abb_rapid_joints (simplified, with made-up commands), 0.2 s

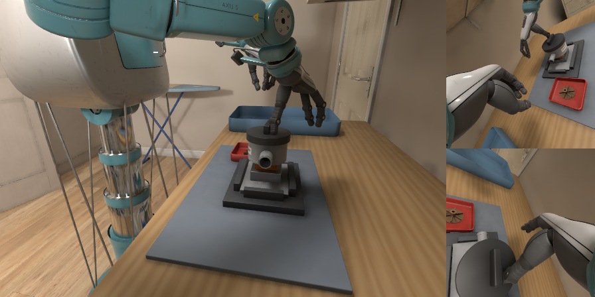R joints 55 29 -70 84 54 -50 7, 521 -83 151, 0 -1 -100, 71 70 0, 96, tips 15 -15 121, 21 108 123, 4 112 122. L joints 67 59 -91 121 39 -41 42, 425 165 210, 9 -7 -99, -79 61 -11, 15, tips 16 -32 124, 21 -62 125, 4 -62 125. Torso joints 475. Base. Camera 488 -627 298, -22 91 -35, 97 23 -2
T_ROB_R: MoveAbsJ [54.8,28.9,-69.6,83.8,53.8,-50.2,6.7], v10, fine, tool0;
T_ROB_R: g_MoveTo 96.0;
T_ROB_R: Set_thumb [14.5,-14.6,121.0];
T_ROB_R: Set_index [20.6,107.6,123.4];
T_ROB_R: Set_middle [3.7,111.8,122.5];
T_ROB_L: MoveAbsJ [67.0,59.4,-90.7,121.3,39.3,-41.2,41.7], v10, fine, tool0;
T_ROB_L: g_MoveTo 15.4;
T_ROB_L: Set_thumb [15.5,-31.7,124.4];
T_ROB_L: Set_index [21.5,-61.9,125.4];
T_ROB_L: Set_middle [3.7,-62.3,124.9];
Set_torso [474.9];
Set_base [0.0,0.0,0.0];

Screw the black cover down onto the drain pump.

T_ROB_R: MoveAbsJ [54.1,30.0,-70.9,87.6,57.4,-50.3,1.1], v150, fine, tool0;
T_ROB_R: Set_thumb [13.2,-18.6,119.0];
T_ROB_R: Set_index [21.6,112.3,121.1];
T_ROB_R: Set_middle [3.7,111.8,122.4];
T_ROB_L: MoveAbsJ [67.0,59.4,-90.7,121.2,39.4,-41.1,41.6], v10, fine, tool0;
T_ROB_L: g_MoveTo 15.9;
T_ROB_L: Set_thumb [15.4,-31.8,124.5];
T_ROB_L: Set_middle [3.7,-62.5,125.0];
